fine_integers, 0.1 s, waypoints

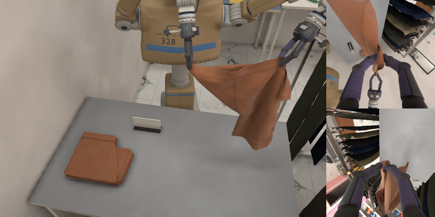R 461 19 587, 57 6 -82, -81 20 -55, 0, tips 0 -2 146, 0 11 148. L 486 337 609, 39 -57 -72, 89 2 46, 0, tips 0 8 147, 0 -9 148. Base. Camera 1207 -50 1177, -67 -3 -74, -1 100 -4
46098,1865,58677,-16558,19998,-4575,0,0,-250,14606,0,1086,14785,48581,33699,60883,17942,15708,-1196,43,0,765,14683,0,-938,14848,0,0,0

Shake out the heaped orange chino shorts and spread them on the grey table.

46132,1771,58764,-16373,20128,-4544,0,0,2460,12698,0,-3161,11794,47795,34180,61459,17355,15383,-2555,55,0,-601,14001,0,962,13948,-22,-77,-3
